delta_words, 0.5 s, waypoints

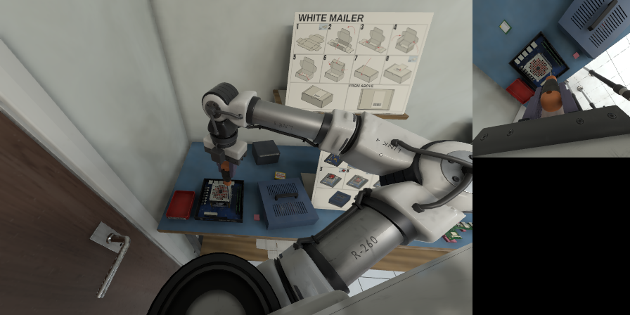R -29 377 320, 1 100 0, 86 -1 -50, 31. Base. Head -16 45. Camera 622, 0 71 71, 100 0 0

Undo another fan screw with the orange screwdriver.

R down 8 ccw 6 close 10 E500500
